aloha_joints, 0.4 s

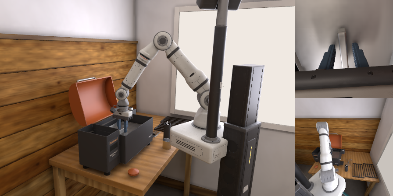R joints -45 35 113 0 31 -69, 407 344 137, 1 0 -100, 91 41 1, 34. Torso joints 503. Base. Camera -636 1012 631, 75 -62 -23, -63 -77 2
[-0.783, 0.618, 1.978, -0.007, 0.536, -1.208, 0.31, 0.503, 0.000, 0.000, 0.000]

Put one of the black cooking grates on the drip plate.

[-0.783, 0.579, 1.982, -0.007, 0.569, -1.208, 0.31, 0.503, 0.000, 0.000, 0.000]
